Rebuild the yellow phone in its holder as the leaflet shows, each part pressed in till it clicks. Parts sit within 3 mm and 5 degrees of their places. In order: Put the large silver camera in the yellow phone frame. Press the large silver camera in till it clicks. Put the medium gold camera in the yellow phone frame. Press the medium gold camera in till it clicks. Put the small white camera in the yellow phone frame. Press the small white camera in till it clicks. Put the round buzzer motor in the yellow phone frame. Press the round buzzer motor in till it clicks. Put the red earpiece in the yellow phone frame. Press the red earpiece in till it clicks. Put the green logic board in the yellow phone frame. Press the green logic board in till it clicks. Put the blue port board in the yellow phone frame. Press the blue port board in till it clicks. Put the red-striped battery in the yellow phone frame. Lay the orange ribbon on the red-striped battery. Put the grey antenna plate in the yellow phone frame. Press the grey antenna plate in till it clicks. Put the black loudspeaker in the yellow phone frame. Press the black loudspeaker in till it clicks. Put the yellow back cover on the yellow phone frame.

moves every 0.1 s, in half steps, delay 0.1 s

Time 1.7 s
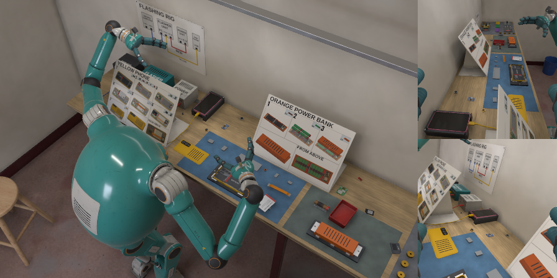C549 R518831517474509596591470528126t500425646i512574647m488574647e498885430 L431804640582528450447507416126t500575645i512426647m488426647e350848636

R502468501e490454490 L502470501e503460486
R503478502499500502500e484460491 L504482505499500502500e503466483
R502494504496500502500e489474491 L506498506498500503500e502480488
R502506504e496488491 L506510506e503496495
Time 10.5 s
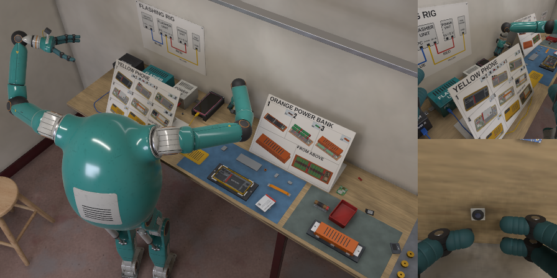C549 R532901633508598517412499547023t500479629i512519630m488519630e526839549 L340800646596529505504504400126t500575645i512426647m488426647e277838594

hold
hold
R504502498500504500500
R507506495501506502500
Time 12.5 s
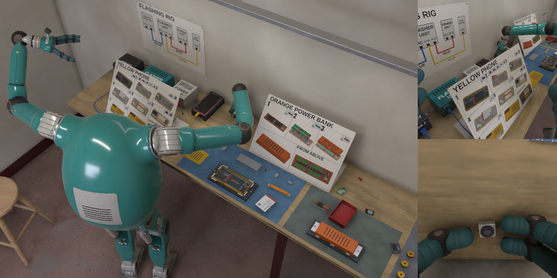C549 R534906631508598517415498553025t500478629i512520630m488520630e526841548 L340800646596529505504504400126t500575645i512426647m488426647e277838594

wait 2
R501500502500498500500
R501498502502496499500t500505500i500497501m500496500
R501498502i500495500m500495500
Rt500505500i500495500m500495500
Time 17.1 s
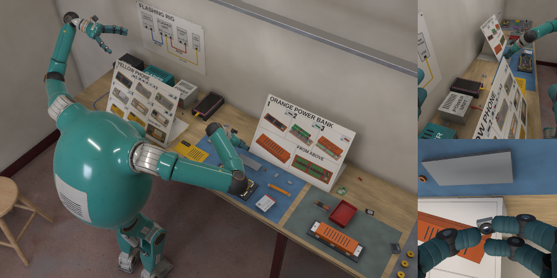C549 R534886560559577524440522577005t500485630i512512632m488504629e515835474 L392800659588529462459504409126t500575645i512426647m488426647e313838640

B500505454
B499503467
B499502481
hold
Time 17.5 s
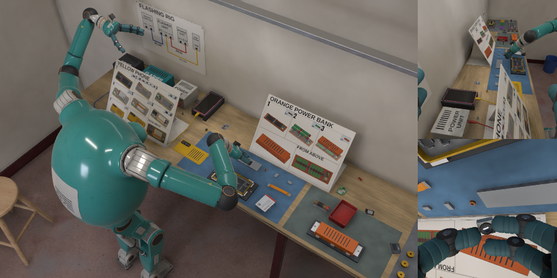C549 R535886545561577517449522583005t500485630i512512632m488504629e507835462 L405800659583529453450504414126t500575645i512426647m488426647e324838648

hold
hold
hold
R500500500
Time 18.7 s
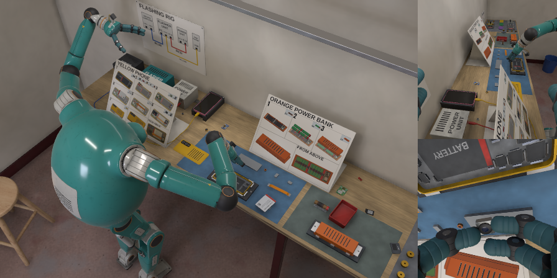C549 R520890546536592516437511577006t500485631i512511631m488504629e508835463 L405800659583529453450504414126t500575645i512426647m488426647e324838648

R442522504494488537500
R462530503495490528500
R477536501496492519500
R490524500499496512500
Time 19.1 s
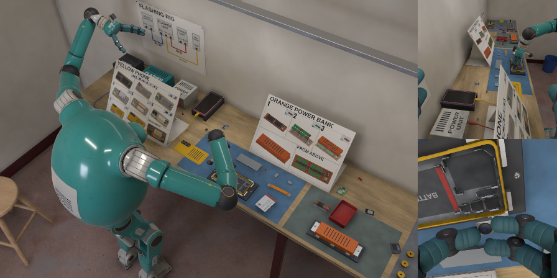C549 R510895547516598515431500572006t500485631i512511631m488504629e508837464 L405800659583529453450504414126t500575645i512426647m488426647e324838648

hold
hold
hold
R500502500
R497504501
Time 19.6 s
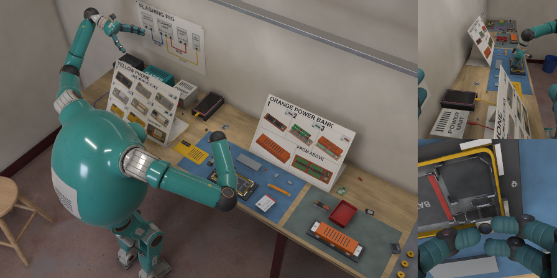C549 R510897547513598515430498572006t500485631i512511631m488504629e507838464 L405800659583529453450504414126t500575645i512426647m488426647e324838648

R493506503499502502500
R493508503
R496508502
R498510499
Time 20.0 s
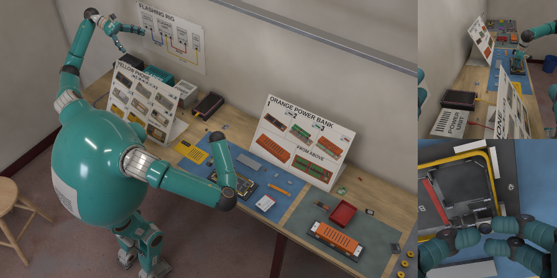C549 R509898547512598514431498572006t500485631i512511631m488504629e507839465 L405800659583529453450504414126t500575645i512426647m488426647e324838648

R500510500
R500510500
R500510500
R500510500t500506496i500493497
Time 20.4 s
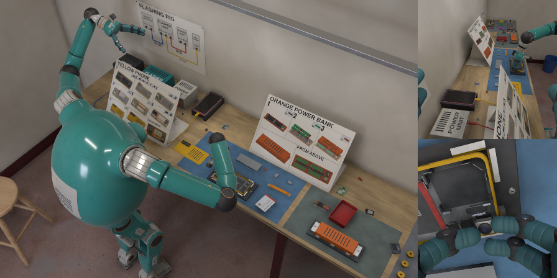C549 R508900547512598514431498572006t500485631i512511631m488504629e507840465 L405800659583529453450504414126t500575645i512426647m488426647e324838648

R501498498
hold
hold
hold
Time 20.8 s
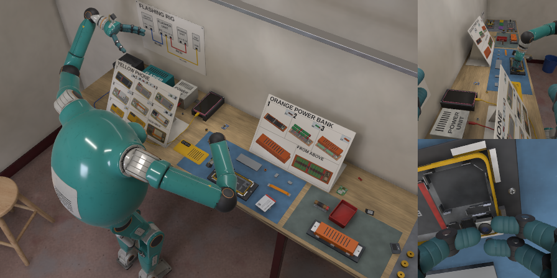C549 R508900547512598514431498572006t500485631i512511631m488504629e507840465 L405800659583529453450504414126t500575645i512426647m488426647e324838648

hold
hold
Rt500503498i500496498
Rt500500501i500499500
Rt500498500i500502500m500502500
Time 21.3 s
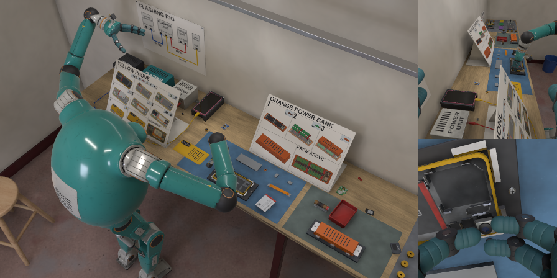C549 R508900547512598514431498572006t500485631i512512631m488504629e507840465 L405800659583529453450504414126t500575645i512426647m488426647e324838648

Rt500497500i500503500m500503500
Rt500495499i500505500m500505500
Rt500493499i500509500m500512501
Rt500496499i500509499m500512501
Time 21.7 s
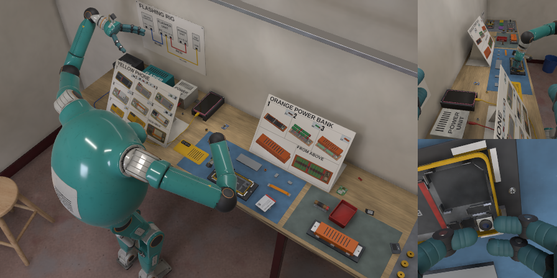C549 R508900547512598514431498572013t500481630i512515631m488507629e507840465 L405800659583529453450504414126t500575645i512426647m488426647e324838648

Rt500499500i500508500m500510502
Rt500501500i500502500m500505501
Ri500498500
hold
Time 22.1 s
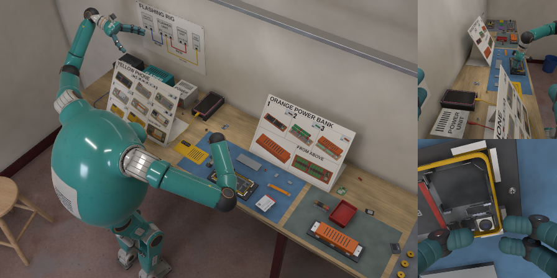C549 R508900547512598514431498572024t500479630i512522631m488519630e507840465 L405800659583529453450504414126t500575645i512426647m488426647e324838648

Rm500501500
hold
hold
R507490497506500492500
R512480493511500483500
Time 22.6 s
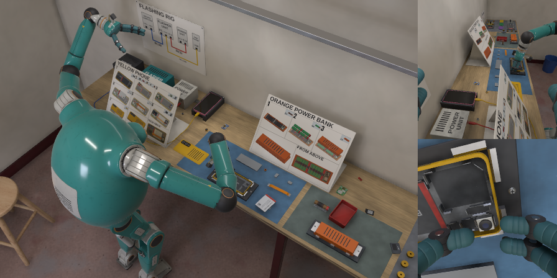C549 R509900547513598515431498572024t500479630i512520630m488519630e507840465 L405800659583529453450504414126t500575645i512426647m488426647e324838648

R516480491516502480500
R518488491517502478500
R513504495513500485500
R506518499
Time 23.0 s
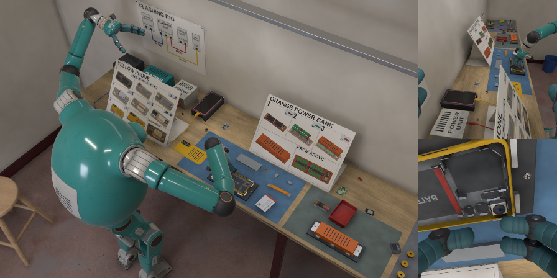C549 R513897545528592526431500573024t500479630i512520630m488519630e505837457 L405800659583529453450504414126t500575645i512426647m488426647e324838648

R500520500
R500518500
R500518500
R499520497i500501502
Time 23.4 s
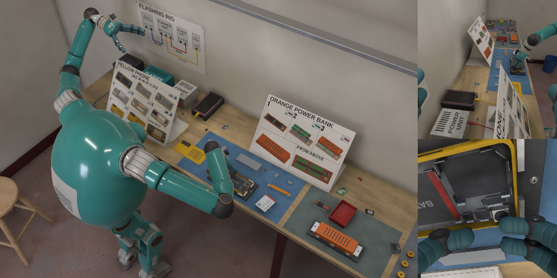C549 R513900546529592527431500573023t500479630i512518628m488519630e504839457 L405800659583529453450504414126t500575645i512426647m488426647e324838648

R501518496
Ri500503505
hold
Ri500504506
Ri500504507
Ri500505508
R502510494
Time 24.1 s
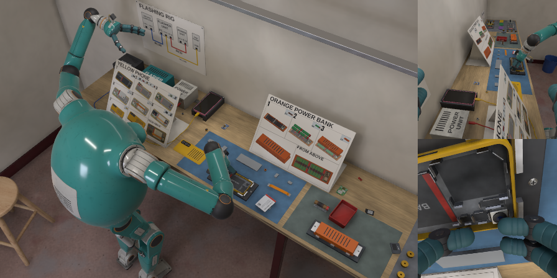C549 R513900546528592527431499573022t500479630i512517627m488519630e504839457 L405800659583529453450504414126t500575645i512426647m488426647e324838648

R500488500494496498500i500506508
R497462512492490497500i500507508
R486442539495484489500
R477438559499480484500i500499497
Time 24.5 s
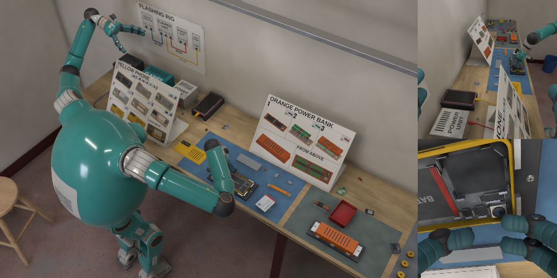C549 R512897547527593526429502570025t500479630i512522635m488519630e505837459 L405800659583529453450504414126t500575645i512426647m488426647e324838648

R470454576504478483500i500496495
R467472584510476482500
R466484588516474480500
R465492590518474481500
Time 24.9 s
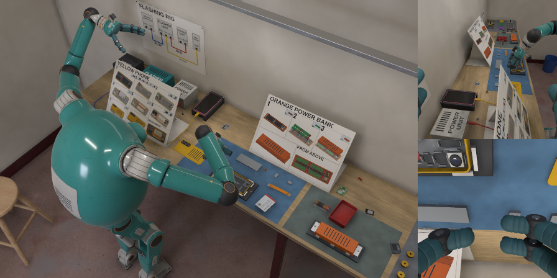C549 R506886563534588533419510558024t500479630i512520631m488519630e509841473 L405800659583529453450504414126t500575645i512426647m488426647e324838648

R464498589512474486500
R465500590505474493500t500500499i500499499
R466506593496476499500t500501499
R468512592485476504500t500501500i500499500
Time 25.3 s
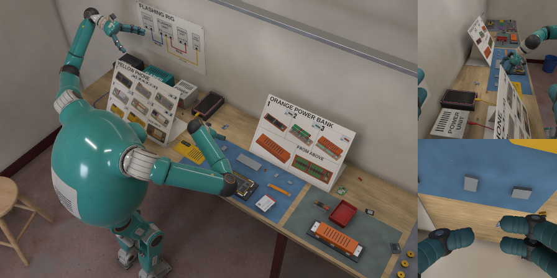C549 R499885583535581548410514541024t500479630i512520631m488519630e509847488 L405800659583529453450504414126t500575645i512426647m488426647e324838648

R470518591474476509500
R470524586465478512500
R478530572457480517500
R484532555452484521500
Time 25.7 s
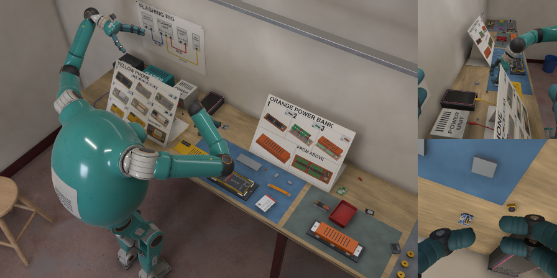C549 R491890605519592533403513520022t500480630i512519631m488519630e504845520 L405800659583529453450504414126t500575645i512426647m488426647e324838648

R490534536452488521500
R495538525459490518500
R497544515474490514500
R499544509487490508500
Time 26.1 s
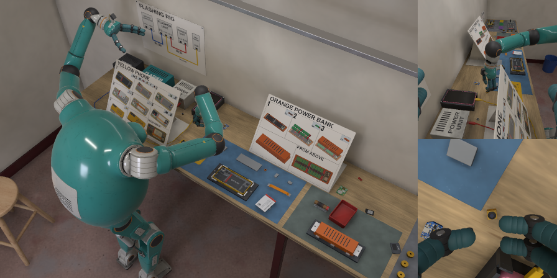C549 R488898612503600502400502507022t500480630i512519631m488519630e495842538 L405800659583529453450504414126t500575645i512426647m488426647e324838648

R502528501
hold
hold
hold
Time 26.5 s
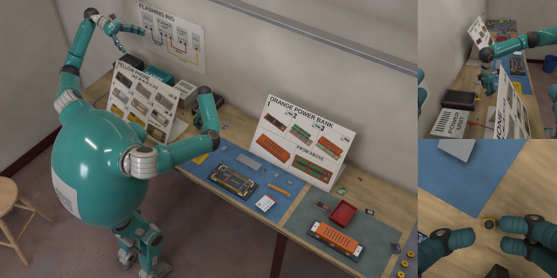C549 R488903613500600499400500504022t500480630i512519631m488519630e493843539 L405800659583529453450504414126t500575645i512426647m488426647e324838648

R499502502
R498504503500498500500
R496508502502494501500
R496510502
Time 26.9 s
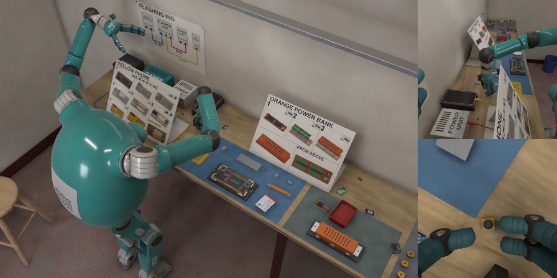C549 R488904613500600499400500502022t500480630i512519631m488519630e493843539 L405800659583529453450504414126t500575645i512426647m488426647e324838648

R500510500
R500510500
R500512500
R500512500
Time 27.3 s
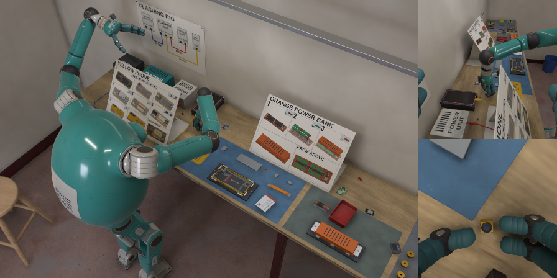C549 R488906613500600500400500501022t500480630i512519631m488519630e493844539 L405800659583529453450504414126t500575645i512426647m488426647e324838648

R500510500
R500510500
R500500500
Rm500500501
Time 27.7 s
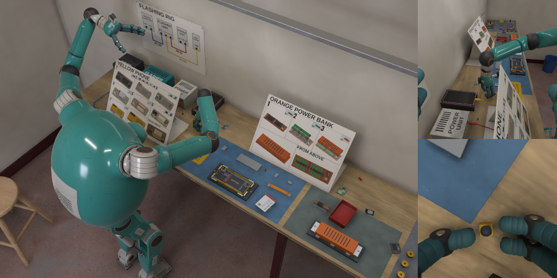C549 R487907613500600500400500501022t500480629i512518630m488519630e492845539 L405800659583529453450504414126t500575645i512426647m488426647e324838648

Ri500501501
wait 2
Ri500501500
R502500501
R502498501501496498500
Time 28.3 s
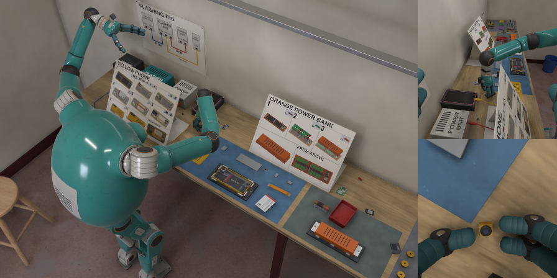C549 R488907613500600500400500501022t500480630i512519631m488519631e492845539 L405800659583529453450504414126t500575645i512426647m488426647e324838648

R501496503501492498500m500499500
R502496501500494500500
hold
R500500500
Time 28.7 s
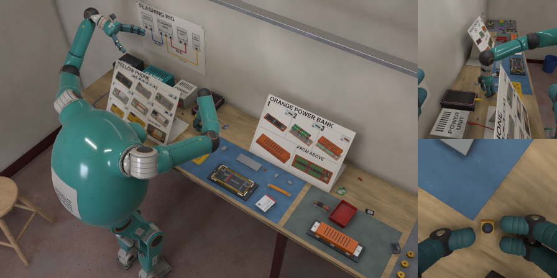C549 R488907613500600500400500497022t500480630i512520631m488519631e492844539 L405800659583529453450504414126t500575645i512426647m488426647e324838648

Rt500504500i500496500m500496500
Rt500505500i500495500m500495500
Ri500495500m500495500
Rt500503500i500495500m500495500
Rt500503500i500495500m500495500
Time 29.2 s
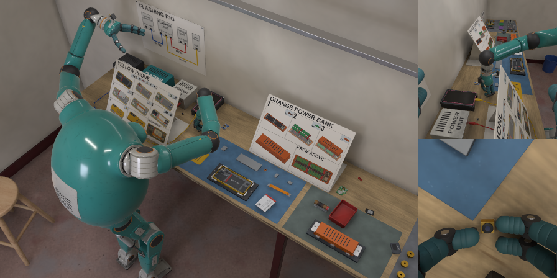C549 R488907614500600500400500497014t500484630i512515631m488515631e492844539 L405800659583529453450504414126t500575645i512426647m488426647e324838648

Rt500503500i500495500m500495500
Rt500504500i500495500m500495500
Rt500499500i500499500m500495500
Rt500500499i500499499m500499499
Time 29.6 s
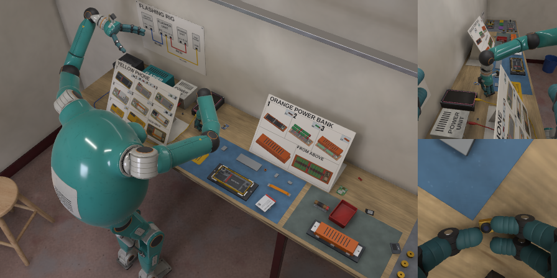C549 R488907614500600500400500497006t500487630i512511631m488509631e492844539 L405800659583529453450504414126t500575645i512426647m488426647e324838648

Rt500502498i500497498m500499499
Rt500504497m500500498
Rt500504498i500496498m500499499
Rt500505498m500498499
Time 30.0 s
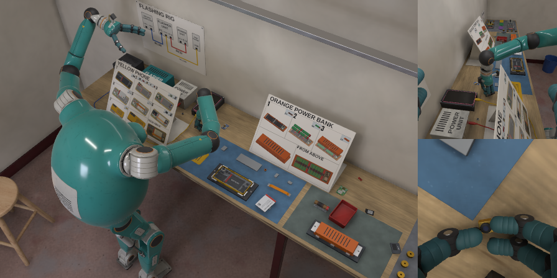C549 R488907614500600500400500497005t500487629i512511631m488506629e492844539 L405800659583529453450504414126t500575645i512426647m488426647e324838648

Ri500495498
Rt500505497i500494497m500498499
R500496500t500506497
R501470496500494500500
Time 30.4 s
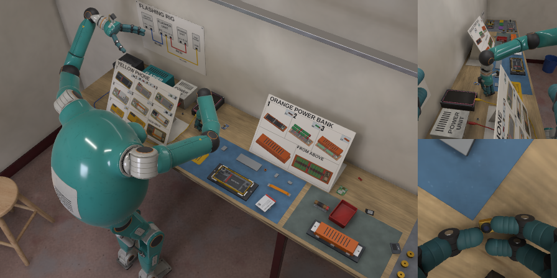C549 R488907614500600500400500497004t500487630i512511631m488505629e492844539 L405800659583529453450504414126t500575645i512426647m488426647e324838648

R504442491504490498500
R505440482518488491500
R506452473533488484500
R509462462542488478500
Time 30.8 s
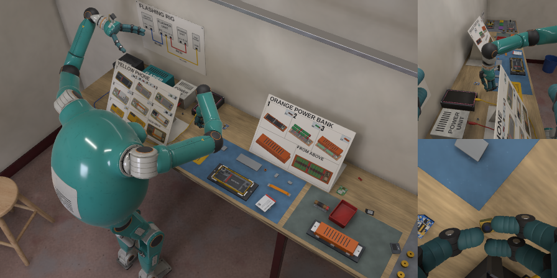C549 R489896611505599510401506490003t500488630i512512631m488504628e500842529 L405800659583529453450504414126t500575645i512426647m488426647e324838648

R510466456548486472500
R513470439543484469500
R519472419533480467500
R525476406518480466500
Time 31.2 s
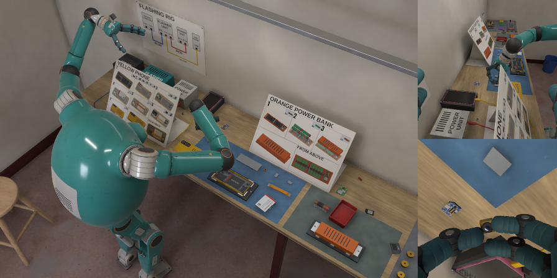C549 R492889602522589540405529486003t500488630i512512631m488504628e508843511 L405800659583529453450504414126t500575645i512426647m488426647e324838648

R528484403506482470500
R528492405490482479500
R531496405473482486500
R533500406462482496500t500504497i500492496
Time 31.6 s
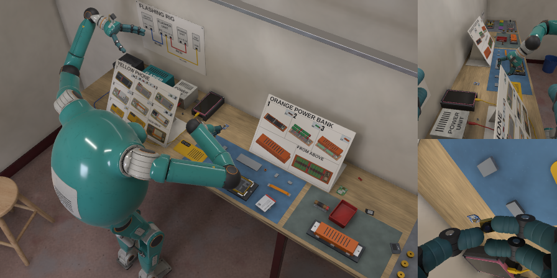C549 R499884578534582547418550472003t500488630i512512631m488504628e513833483 L405800659583529453450504414126t500575645i512426647m488426647e324838648

R534506407454482507500
R534512407451480515500
R535518410453478523500
R529528423459480528500
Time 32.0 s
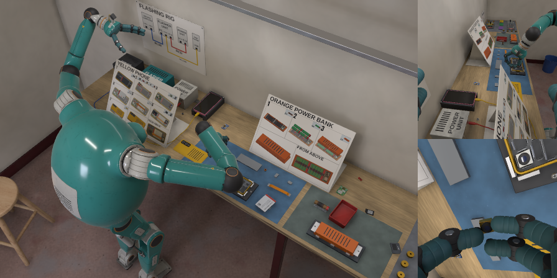C549 R506886557523595522422531445003t500488630i512511631m488504628e512821472 L405800659583529453450504414126t500575645i512426647m488426647e324838648

R523538441466482528500
R517546461475484522500
R509546480484486516500
R504532491493492510500
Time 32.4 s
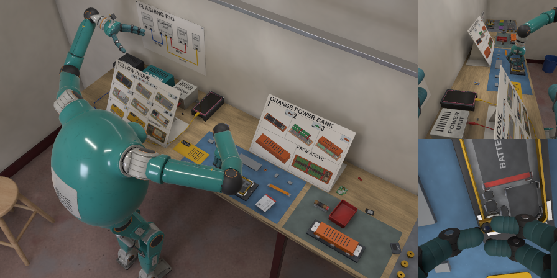C549 R510895545503600502427503432003t500488630i512511631m488504628e512822471 L405800659583529453450504414126t500575645i512426647m488426647e324838648

R502514497
hold
hold
hold
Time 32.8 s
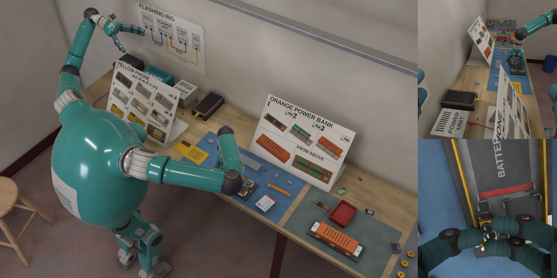C549 R510898544500600500429500430003t500488630i512511631m488504628e512823471 L405800659583529453450504414126t500575645i512426647m488426647e324838648

R500502500498502499500
R499506502498506499500
R501508503500506500500
R502510501
R500510500
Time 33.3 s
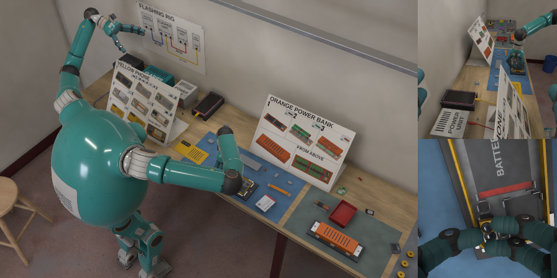C549 R510899544500600500427500432003t500488630i512511631m488504628e512824472 L405800659583529453450504414126t500575645i512426647m488426647e324838648

R500510500
R500510500
R500510500
R500500500
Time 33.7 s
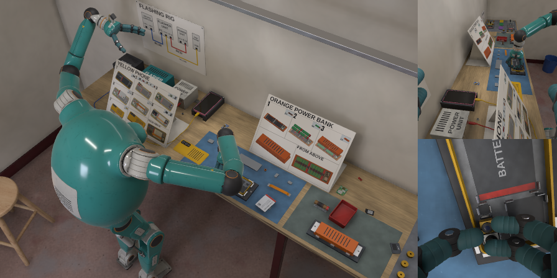C549 R510901544500600500426500432003t500488629i512512632m488504628e512825472 L405800659583529453450504414126t500575645i512426647m488426647e324838648

R498498499t500503500i500491495
hold
hold
hold
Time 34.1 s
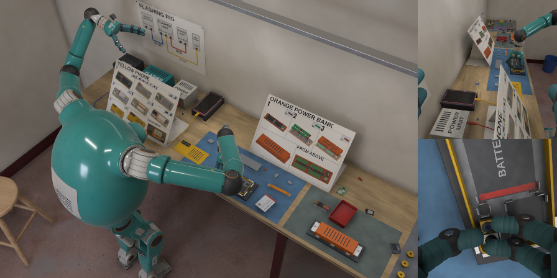C549 R510901544500600500427500432003t500488630i512511632m488504628e512825472 L405800659583529453450504414126t500575645i512426647m488426647e324838648

hold
Rt500503499i500495497
R500500500t500501500i500499500
Rt500499500i500501500m500501500
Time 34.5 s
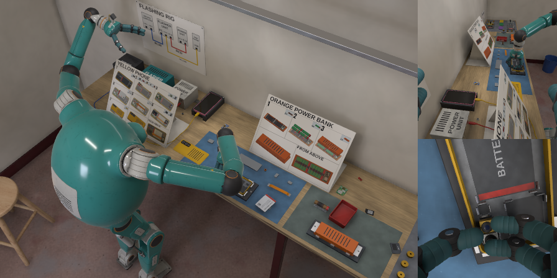C549 R510901544500600500426500432003t500488630i512511632m488504628e512825472 L405800659583529453450504414126t500575645i512426647m488426647e324838648

Rt500497500i500503500m500503500
Rt500495500i500504500m500505500
Rt500493501i500506500m500510501
Rt500493500i500505499m500510502
